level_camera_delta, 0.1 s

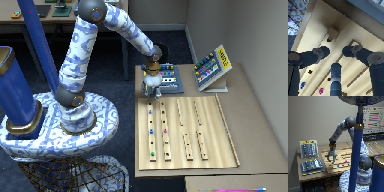R 38 872 871, 2 100 1, 100 -2 4, 26, tips 0 -21 146, 18 10 147, -19 11 146. Base. Camera 962, -1 71 70, 100 1 0

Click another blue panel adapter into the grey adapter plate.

R491508462499501501501t500500500i500500500m500499500 B500500500
